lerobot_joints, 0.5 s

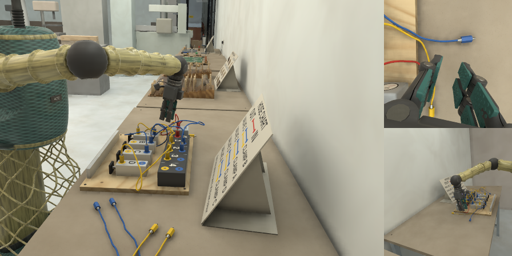R joints 102 7 80 93 -68 -84 -102, 618 219 86, -20 -2 -98, -9 100 0, 30. Torso joints 583. Base. Camera 1202 -1001 501, -33 88 -33, 93 36 3
{"j1.pos": 101.6, "j2.pos": 6.6, "j3.pos": 80.2, "j4.pos": 92.9, "j5.pos": -67.5, "j6.pos": -83.7, "j7.pos": -102.0, "grip.pos": 27, "t1.pos": 583.0, "forward.pos": 0.0, "left.pos": 0.0, "turn_left.pos": 0.0}

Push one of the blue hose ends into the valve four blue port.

{"j1.pos": 104.2, "j2.pos": 8.0, "j3.pos": 77.5, "j4.pos": 97.4, "j5.pos": -67.8, "j6.pos": -73.8, "j7.pos": -63.5, "grip.pos": 27, "t1.pos": 583.8, "forward.pos": -0.1, "left.pos": 0.0, "turn_left.pos": 0.0}
